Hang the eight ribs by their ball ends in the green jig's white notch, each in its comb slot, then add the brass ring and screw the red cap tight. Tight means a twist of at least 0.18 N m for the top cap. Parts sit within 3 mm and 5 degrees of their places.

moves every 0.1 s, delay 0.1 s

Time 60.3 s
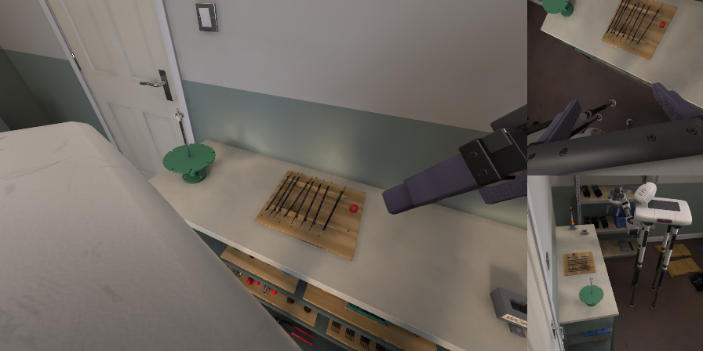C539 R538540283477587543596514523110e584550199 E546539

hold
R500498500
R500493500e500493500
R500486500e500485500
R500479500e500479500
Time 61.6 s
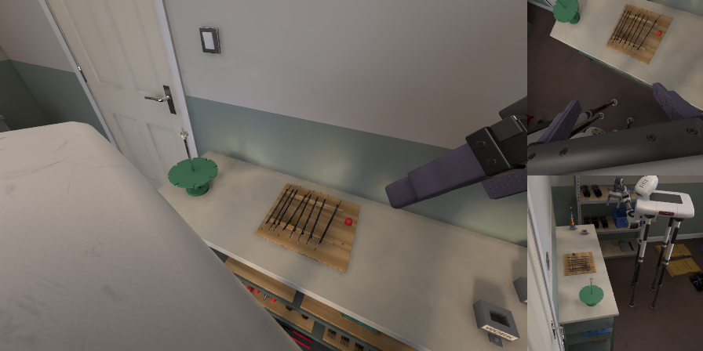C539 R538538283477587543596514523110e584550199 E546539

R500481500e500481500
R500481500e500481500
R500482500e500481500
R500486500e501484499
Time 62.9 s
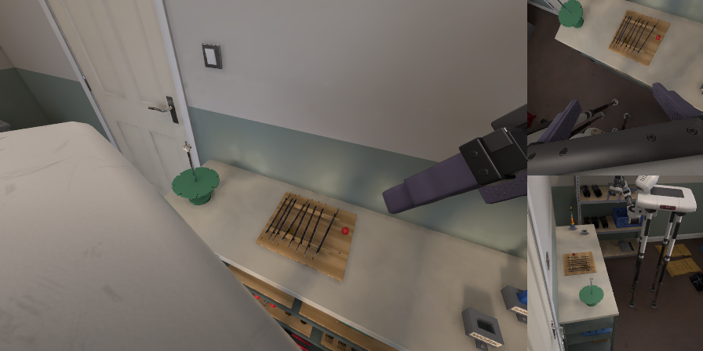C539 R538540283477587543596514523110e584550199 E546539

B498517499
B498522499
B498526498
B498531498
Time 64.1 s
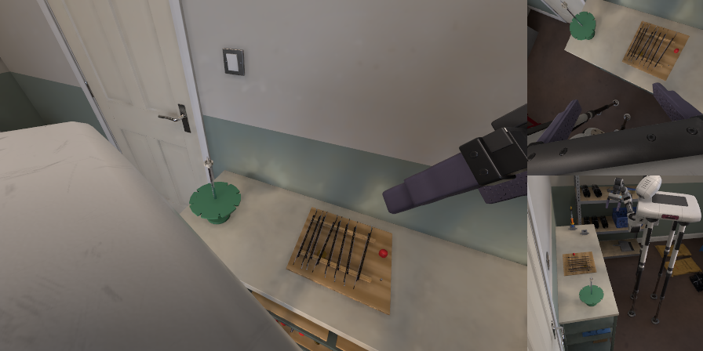C539 R538540283477587543596514523110e586550197 E546539

B497542497
B497540497
B497537498
B497533498
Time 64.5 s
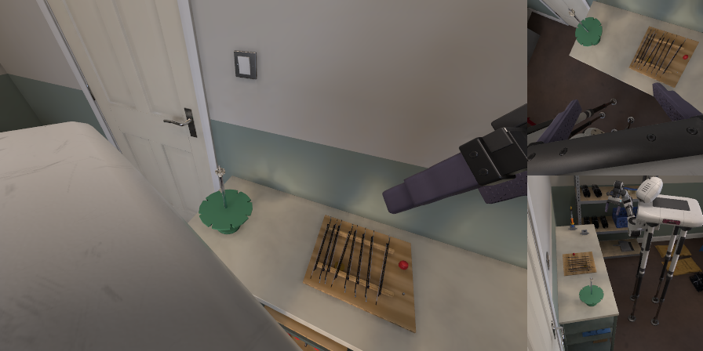C539 R538540283477587543596514523110e586550197 E546539

B498529498
B498525498
B499521499
B499516499
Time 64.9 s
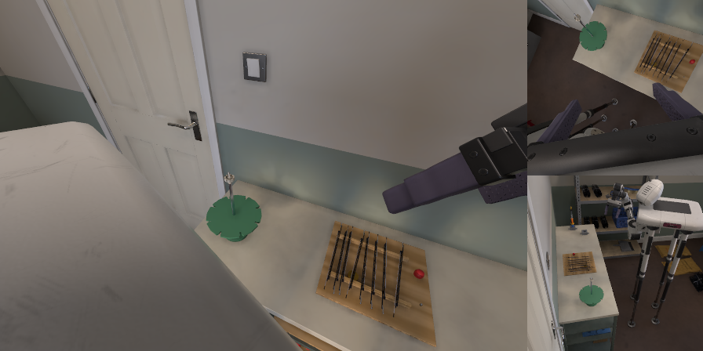C539 R538540283477587543596514523110e585550198 E546539

B499511500
B499506500
hold
hold
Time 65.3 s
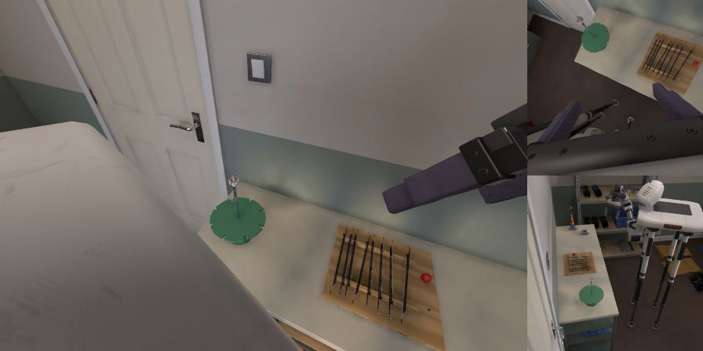C539 R538540283477587543596514523110e584550199 E546539

hold
E490505
E469516
E446527
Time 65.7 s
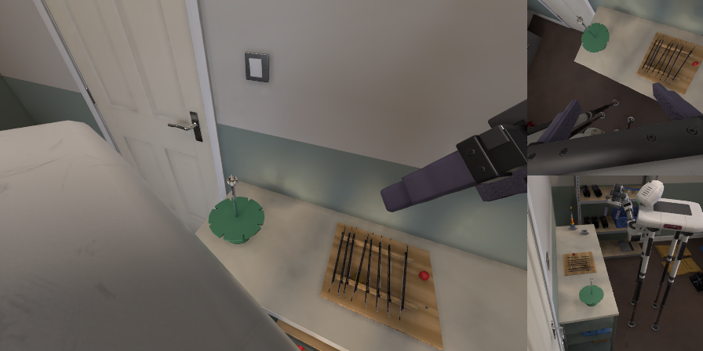C540 R537540284476587543596514525110e584550200 E544540

E437532
E451525
hold
hold
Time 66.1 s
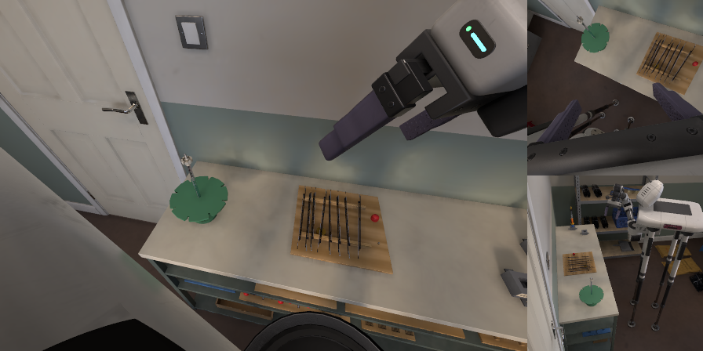C547 R523537292467587536588514546110e588547222 E531546

hold
hold
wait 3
Re505506513
Re509513529
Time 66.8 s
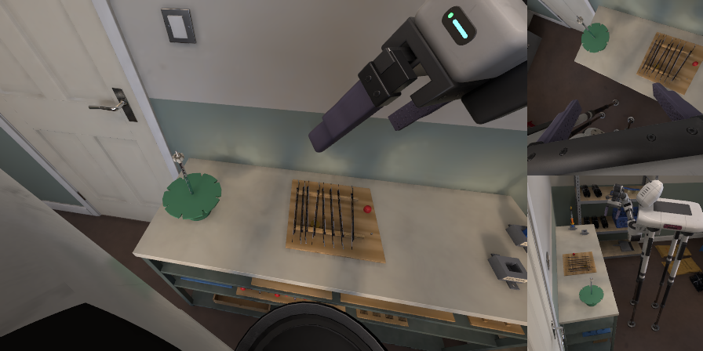C547 R521536293466587536587514548110e588547224 E530547

Re511518538
Re508516541
R499500500e506516542
R499500500e503515543
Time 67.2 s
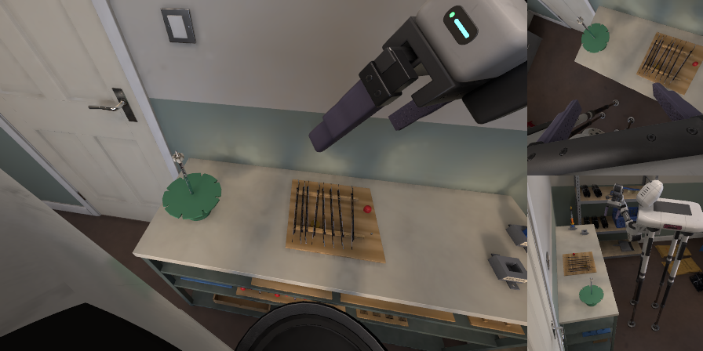C547 R521536293466587536586514548110e591553238 E530547

Re499512543
Re497512542
R500500500499501501460e497508527
R500499500498504503460e500502504
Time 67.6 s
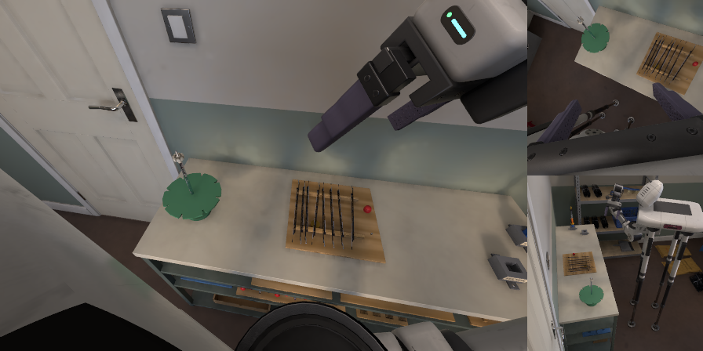C547 R521536293466587536586514548110e592559256 E530547

R500498499497508506460
R500499500495513510500
R501503503493516514460
R502506506491518516460
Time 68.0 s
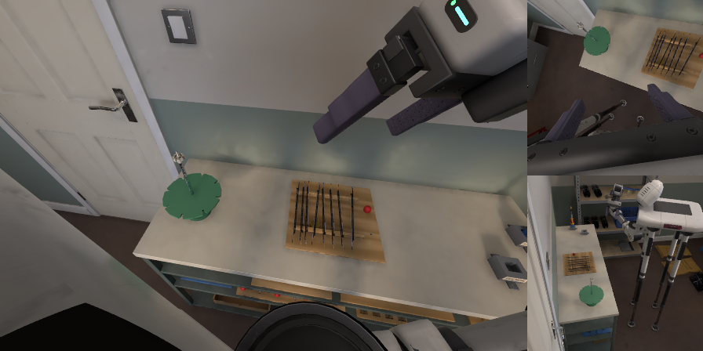C547 R521536293463586536590524537089e592560255 E530547

R503509508491519517460
R503513510492520516460
R503517513492520516473
R504521515492520516500
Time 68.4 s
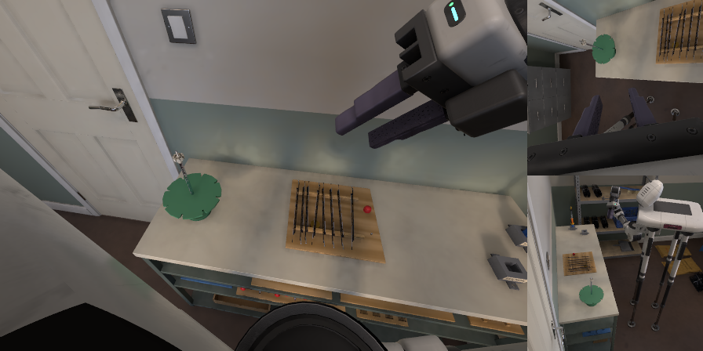C547 R522540296453580537587548507034e595567246 E530547

R505524517493520516500
R507527518493520516500
R508531519492520516500
R508534520492520516500
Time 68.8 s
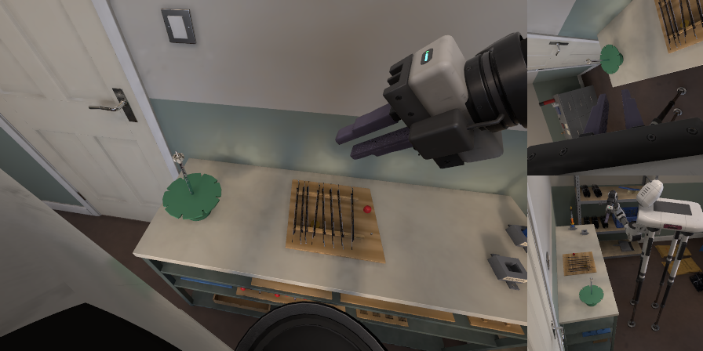C547 R524550303446573543571566477022e596578238 E530547

R509536521493520515500
R511538522493520515500
R512540522493520515500
R512541521493521515500
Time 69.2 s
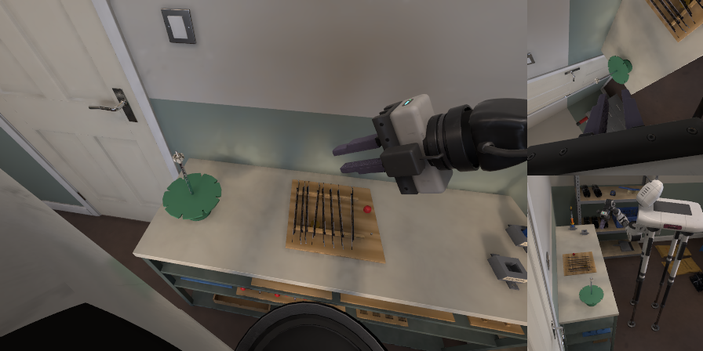C547 R528565313444565551543576451022e594593230 E530547

R513543520494521515500e486540484
R514544520494521515500
R515544519493521515500
R516544518493521515500
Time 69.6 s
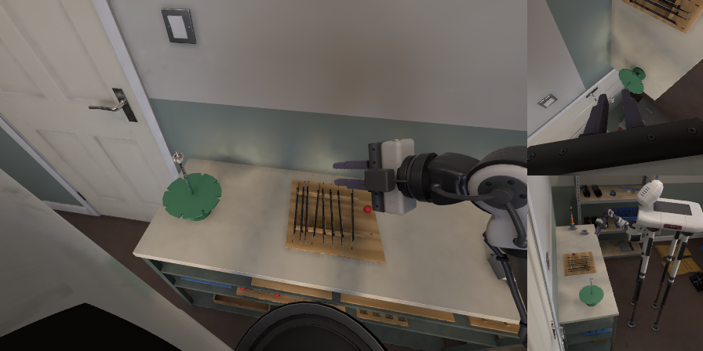C547 R534584322447558562508576435022e589610222 E530547

R516544516494521515500
R517544515494521514500
R518543513493521514500
R518542511493522514500
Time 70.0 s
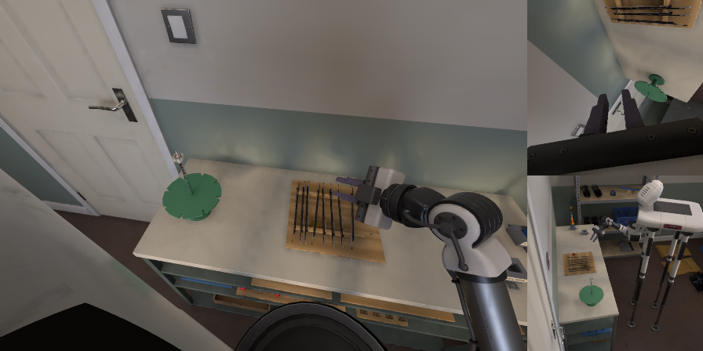C547 R541603329455554571471567432022e579625215 E530547

R517541509493522514500
R517541508494522514500
R517540506494522514500
R517539504493522513500
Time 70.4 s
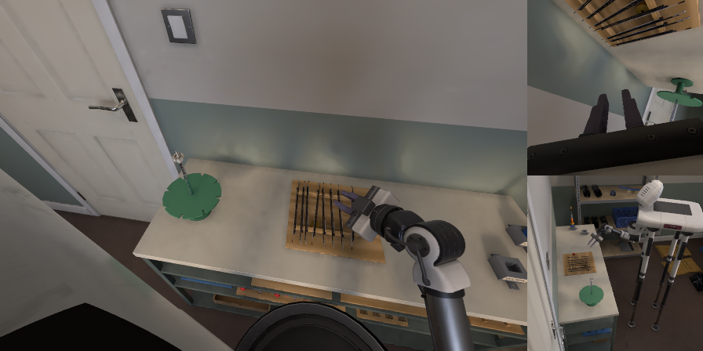C547 R548621333468552579437550441022e568638210 E530547

R516537503493522513500
R516536502494522513500
R515535501494523513500
R514534499493523513500
